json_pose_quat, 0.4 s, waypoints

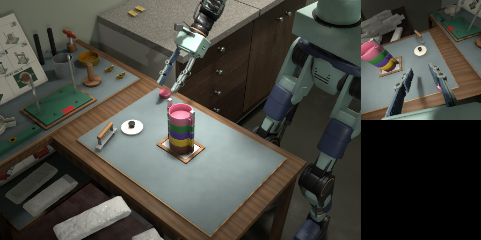R 456 -291 113, 72 9 -69, 12 -99 -1, 52. Base. Camera 1164 635 955, -48 -59 -65, -78 63 0
{"arm": {"position": [0.456, -0.291, 0.113], "rotation": [0.026, -0.918, -0.053, -0.393], "gripper": 0.052}, "base": [0.000, 0.000, 0.000]}

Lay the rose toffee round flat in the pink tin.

{"arm": {"position": [0.422, -0.343, 0.075], "rotation": [-0.080, -0.890, 0.169, -0.416]}}
